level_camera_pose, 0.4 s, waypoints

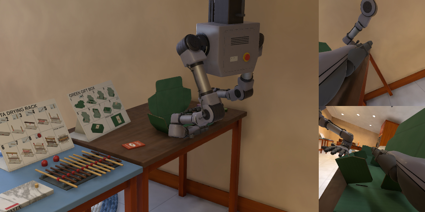R 248 877 2642, -27 73 -62, -77 -55 -32, 30, tips 55 104 74, 30 143 97, 5 154 102, -20 145 98, -45 124 82. L 236 916 2392, 45 83 31, -48 52 -71, 29, tips 56 -104 74, 30 -143 97, 5 -154 102, -20 -145 97, -44 -121 87. Base. Camera 1707, 0 28 96, 100 0 0
R562719911473573438423445468030t500500500i500500500m500500500r500500500l500500500 L559729848545583531452552429029t500500500i500500500m500500500r500500500l500500500 B500500500

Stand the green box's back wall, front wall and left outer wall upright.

R562721909475573436422446469030l501496506 L558729847546583530451552430030l500498496
